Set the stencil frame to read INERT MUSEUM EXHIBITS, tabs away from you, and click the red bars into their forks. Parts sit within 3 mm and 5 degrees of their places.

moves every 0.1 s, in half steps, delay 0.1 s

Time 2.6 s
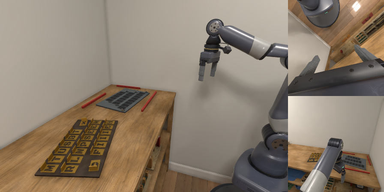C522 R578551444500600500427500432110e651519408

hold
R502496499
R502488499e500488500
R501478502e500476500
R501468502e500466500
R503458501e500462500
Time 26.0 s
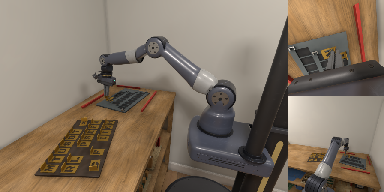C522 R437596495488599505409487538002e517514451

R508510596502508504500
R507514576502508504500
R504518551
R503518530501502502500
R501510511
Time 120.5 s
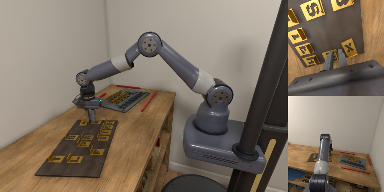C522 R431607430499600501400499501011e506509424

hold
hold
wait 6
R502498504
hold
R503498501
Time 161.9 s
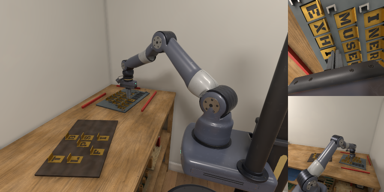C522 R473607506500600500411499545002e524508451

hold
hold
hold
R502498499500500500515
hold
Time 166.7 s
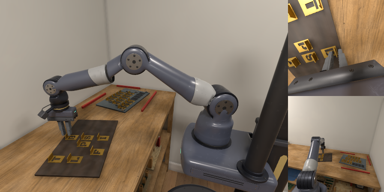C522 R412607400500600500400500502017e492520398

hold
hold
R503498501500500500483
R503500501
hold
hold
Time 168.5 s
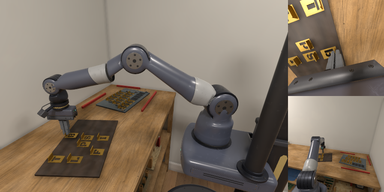C522 R412603400500600500400500502002e493518398

R539472563500508500500
R549484585500510500500
R556492595500510500500
R556496595499510498500
R556498595499510498500
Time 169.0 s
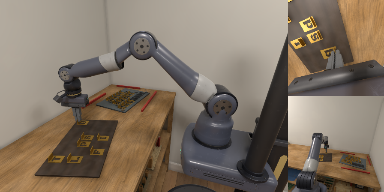C522 R424597421500600500400500510002e503505409

R555500593500510500500
R555498593500510500500
R555498593502510499500
R555498593502512499500
R557498593500510500500
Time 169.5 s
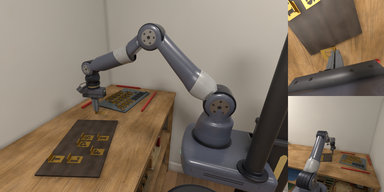C522 R438597446500600500402500519002e510500421

R555498593500510500500
R556498595500510500500
R555498593500510500500
R554498592502510499500
R555498593502510499500
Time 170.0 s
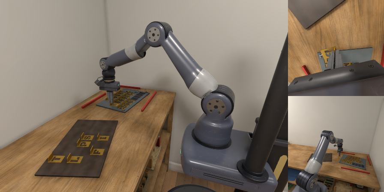C522 R451597469500600500404500528002e516499431

R554498592500510500500
R555498593500512500500
R553500592502512499500
R554502592502510499500
R553504590500510500500
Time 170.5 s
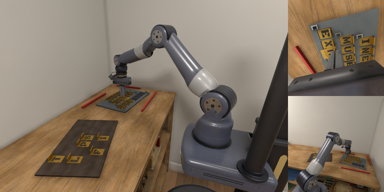C522 R467597497501600500408501538002e524503446

R547510580500508500500
R536516563500506500500
R526518541502504499500
R516518524503504501500
R506510508
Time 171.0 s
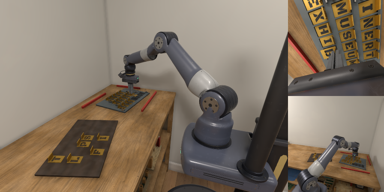C522 R477601515501600500410501544002e527510455

R503502501
hold
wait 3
R501496497
R500496496
hold
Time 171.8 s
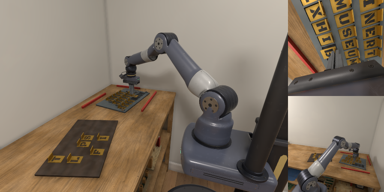C522 R477602515500600501410500544002e527510455

hold
hold
R503512501
R503524501498498501500
R502524499
R502518499500500500500
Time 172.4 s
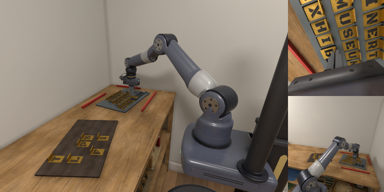C522 R477605515500600500410500544002e526511455

R502514499
R502512499
R502506499
hold
hold
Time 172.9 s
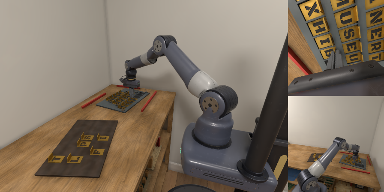C522 R477609516500600500410500544002e526513456

R501498497500500500515
hold
hold
hold
R502494499
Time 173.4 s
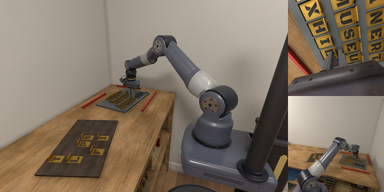C522 R477609515500600500410500544017e526513456

R502474499
R500452496
R497446479500498500500
R491454458500496500500
R484470428500492500500
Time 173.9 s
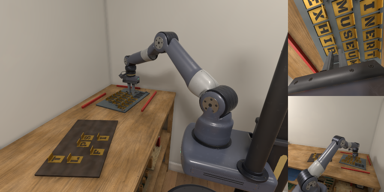C522 R476600513500600500410501543017e527509454

R478484406500490500500
R475492397500488500500
R476496394500488500500
R476498394500490500500
R475498397500490500500
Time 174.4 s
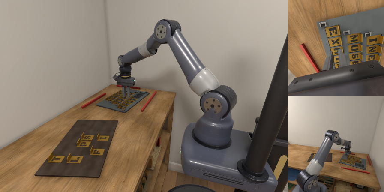C522 R469597484501600501406500533017e526495437

R475498397498488501500
R475498397498488501500
R475500397500490500500
R475500395500490500500
R477498396498488501500
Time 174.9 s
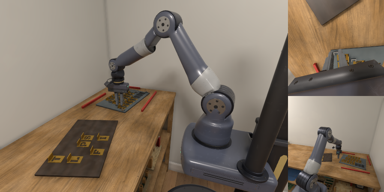C522 R463597459500600501403500524017e524490426

R477498396498488501500
R475498397501488502500
R476498398500490500500
R475498397498490501500
R474500399498488501500
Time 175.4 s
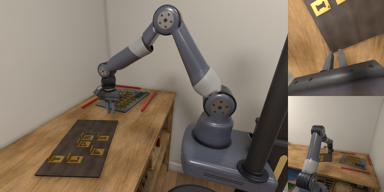C522 R455597427500600501401500513017e521487410

R475502397500488500500
R476504398500490500500
R480510412498490501500
R484516433498492501500
R488520455
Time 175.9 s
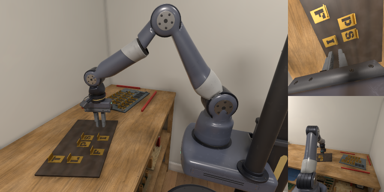C522 R449599403500600501400500503017e517489399

R493518472498498501500
R499512489498498501500
hold
hold
hold
hold
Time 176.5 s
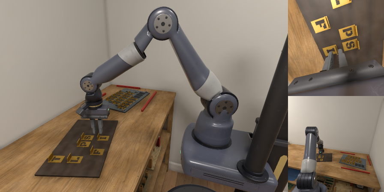C522 R448602399500600500400500502017e515490398

hold
R504498503
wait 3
R500512500
R498524501503500501500
R498526501
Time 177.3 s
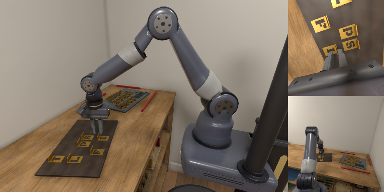C522 R448603399499600500400499502017e515491398

R503518501500500500483
R503510501
hold
hold
hold
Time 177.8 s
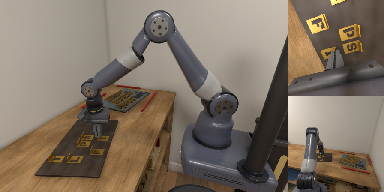C522 R448607399499600501400499502002e513493398

R503476501
R503454505
R506448522500502500500
R513460541500504500500
R521474568500508500500
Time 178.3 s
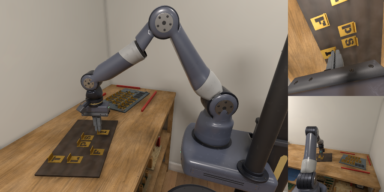C522 R449598404499600501400499504002e517489399

R528486591500510500500
R531492603500510500500
R531496603500510500500
R528498602500510500500
R527500600502510499500
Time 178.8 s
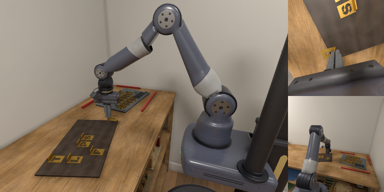C522 R455596427499600500401499512002e521487409

R530500601502510499500
R531498603500510500500
R531498603500510500500
R528498602502510499500
R527498600503510501500
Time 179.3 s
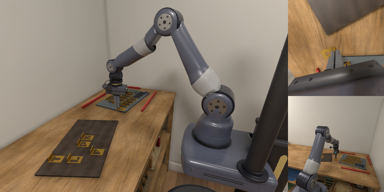C522 R463597455500600500402500521002e524488421

R528498602501510502500
R530500601500510500500
R530500601502510499500
R530500601502510499500
R530498601500510500500
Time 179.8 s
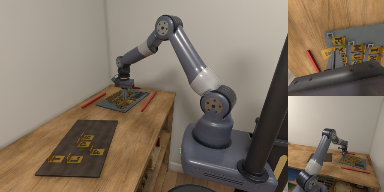C522 R471597485500600501405500531002e527494437

R528498602500510500500
R527498600500510500500
R527502600503510501500
R529504599503510501500
R525510586500510500500
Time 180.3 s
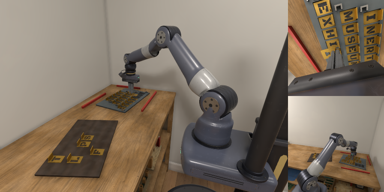C522 R478597510500600501408499539002e528502449

R520516570500508500500
R513520547
R507518525502502499500
R504510509
hold
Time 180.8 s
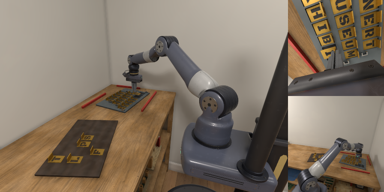C522 R481602525500600501410500544002e529514460

hold
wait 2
R501498497
R500498496
hold
hold
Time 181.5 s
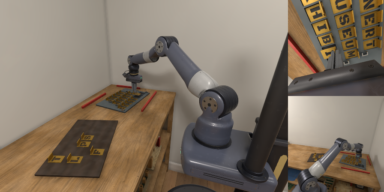C522 R481602524500600501410500544002e529514459

hold
R504510498501500502500
R504522498
R502524499
R502520499
R502514499
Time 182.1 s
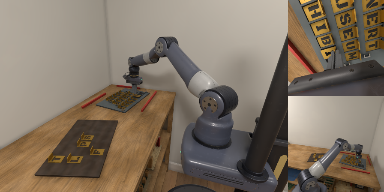C522 R481606524500600501410499544002e528515460

R501512497500502500500
R501506497
hold
hold
R502498499500500500515
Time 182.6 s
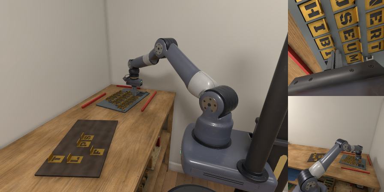C522 R481609524500600501410499545002e528516460

hold
hold
hold
R502494499
R502472499
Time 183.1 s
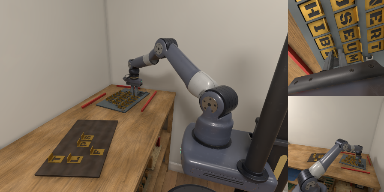C522 R482609524500600501410499545017e528516461

R500450496
R492446479500498500500
R482456458500496500500
R471470430500494500500
R461484408500492500500
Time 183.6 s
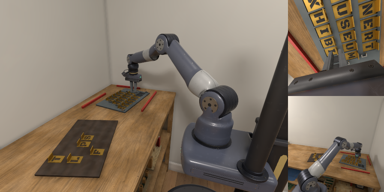C522 R479598518500600501410499543017e528507454

R457492399500492500500
R457498399500492500500
R456498397498492501500
R456498397498492501500
R457498399500492500500
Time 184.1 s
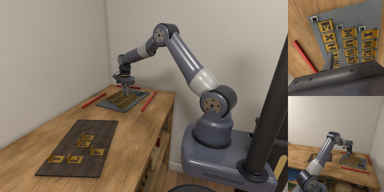C522 R466596491500600501407499536017e524498439

R456500397500492500500
R457498399498492501500
R457498401498492501500
R457498399500492500500
R457500399500492500500
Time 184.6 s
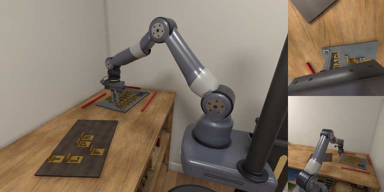C522 R455596466499600501404499529017e520495429

R457498401498492501500
R457498401498492501500
R457498399500492500500
R457498399500492500500
R456498402498492501500
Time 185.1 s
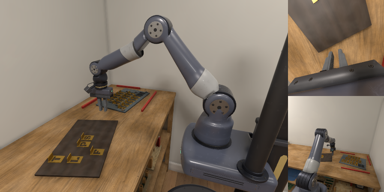C522 R442597436500600501402499521017e512495413

R456500402498492501500
R455498400500492500500
R457498399500492500500
R457498399498492501500
R457498401498492501500
